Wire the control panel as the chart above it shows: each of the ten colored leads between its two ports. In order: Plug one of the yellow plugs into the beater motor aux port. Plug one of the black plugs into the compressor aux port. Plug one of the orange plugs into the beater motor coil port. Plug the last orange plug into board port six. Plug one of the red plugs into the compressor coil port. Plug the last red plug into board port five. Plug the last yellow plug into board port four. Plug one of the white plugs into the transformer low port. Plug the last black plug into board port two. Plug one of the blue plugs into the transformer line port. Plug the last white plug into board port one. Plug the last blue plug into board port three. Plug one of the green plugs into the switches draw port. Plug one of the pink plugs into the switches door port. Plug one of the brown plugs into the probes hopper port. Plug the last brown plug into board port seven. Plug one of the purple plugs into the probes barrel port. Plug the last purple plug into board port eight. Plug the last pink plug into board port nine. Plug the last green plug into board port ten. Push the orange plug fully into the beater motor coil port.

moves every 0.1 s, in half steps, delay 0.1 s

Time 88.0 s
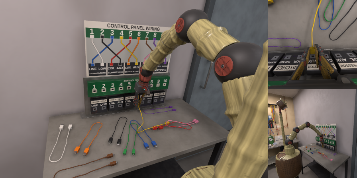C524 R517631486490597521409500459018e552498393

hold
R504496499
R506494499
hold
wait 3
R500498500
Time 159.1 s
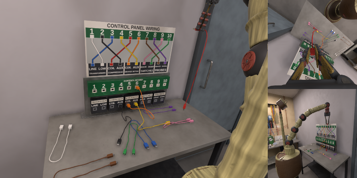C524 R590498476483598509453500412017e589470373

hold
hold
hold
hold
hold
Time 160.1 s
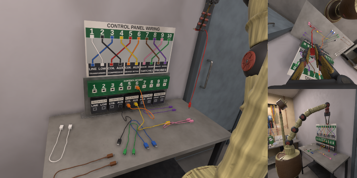C524 R590498476483598509453500412017e589470373

hold
hold
hold
R484496489
R468494479
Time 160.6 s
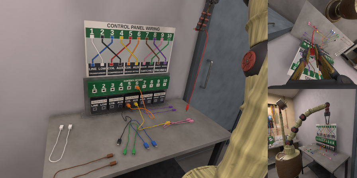C524 R589498475483598509453500412017e588470372

R439492464500502500500
R412490451500506500500
R390488441500508498500
R378486435500510500500
R372490434500510500500
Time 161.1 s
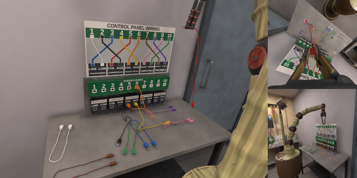C524 R566496463484598510448501414017e579461356

R372490434498510502500
R374488434498510502500
R376488433498510502500
R374490434500510502500
R374490434500510502500
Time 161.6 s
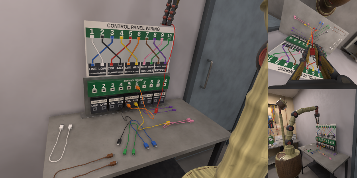C524 R537495448486598511441501419017e573457344

R374488434498508502500
R376488435499508504500
R377492437499510504500
R375498437498510502500
R375512439498510502500
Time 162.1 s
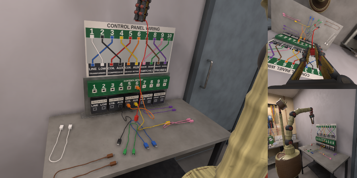C524 R500493430487598513434501425017e564456336

R376532445498510502500
R387558458498510502500
R399582472498510502500
R416606487499510504500
R432618496501510504500
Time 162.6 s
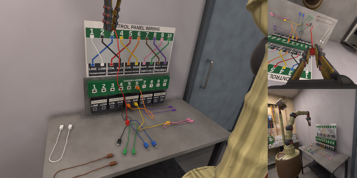C524 R474508420488598514427501431017e556458337

R446626504500510502500
R455630508500510502500
R464634513500510502500
R475638517500510502500
R489640518500510502500
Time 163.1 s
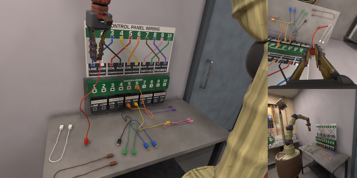C524 R459545422489598515421501439017e546464342

R502640522500510502500
R517636525500510502500
R530636529500510500500
R540634531500510500500
R547632532500510502500
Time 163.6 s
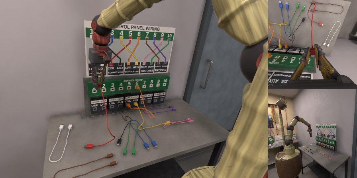C524 R463581429491598515416500446017e540471351

R550630538502510502500
R549628546502510500500
R546622561500510500500
R540616574500512500500
R535608589502512500500
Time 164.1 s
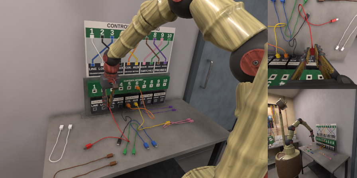C524 R472610440492598515412500453017e536480362

R528594599502510502500
R522570587502508502500
R515544570
R509524549
R508514535
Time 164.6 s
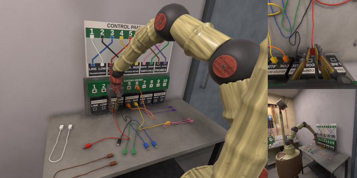C524 R477630461493598516409500459017e532497380

R508510523
R505504515
R503502506
R504498501
R504496499
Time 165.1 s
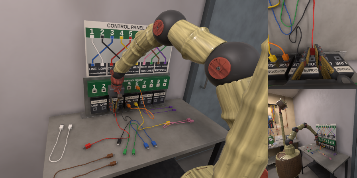C524 R477632465493598517409500459017e531501383

hold
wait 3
R504496499
R506496501
hold
hold
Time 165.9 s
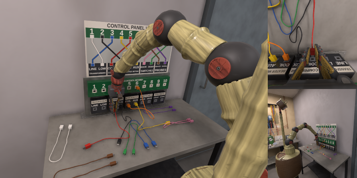C524 R478632466493598517409500459017e531501384

hold
R502494500
R502494502
R501494504
R501496506
R501496506
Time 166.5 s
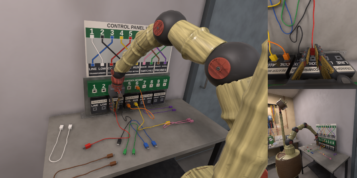C524 R478632466493598517409500459017e531502384

R503496504502500502500
hold
hold
R502494500
hold
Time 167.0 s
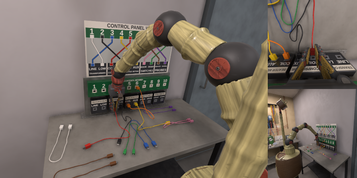C524 R478632467492598518409500459017e531502384

hold
hold
hold
R500496500498500498500
R498494500496498499500
R498496500496498499500
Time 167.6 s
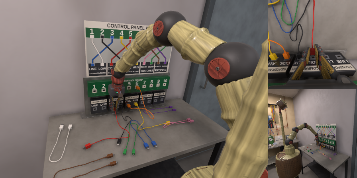C524 R477632468492598517409500459017e531502385

R500496502
R501496504
R499494508
R499496508
R497496509
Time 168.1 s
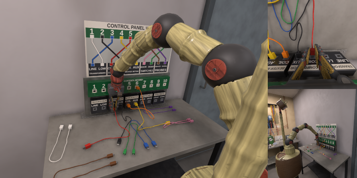C524 R476632469493599515409500458017e530504386

R497498509
R496498511
R496496513
R494496513502500502500
R493494516
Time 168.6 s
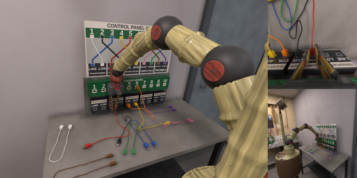C524 R476632470493599514409500458017e530506388

R491492518505500503500
R490490522507500503500
R490488524
R490486522
R489486526507500505500
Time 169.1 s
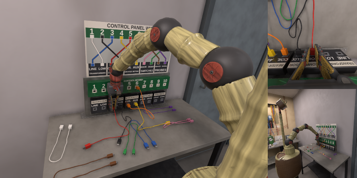C524 R475632472494599515409500459017e529507388

R485484531
R502498500500500500500
hold
R502498500
hold
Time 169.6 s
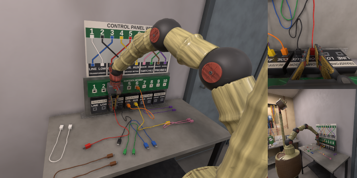C524 R475632472494599514409500458017e529507388

hold
hold
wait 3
R502496500500500500510
R504494497500500500511
R506486491
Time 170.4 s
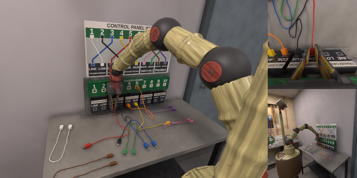C524 R475632472494599514409500458017e529507388

R508476478500498500500
R509466458500486500500
R505462440500470500500
R495470428498452500500
R486482421498442498500
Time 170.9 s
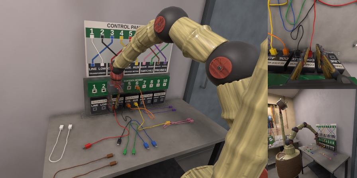C524 R476625463492599513416500445029e532499382

R480494422497436496500
R478498423497436496500
R475502421497436496500
R476502423498436498500
R473504421498436498500
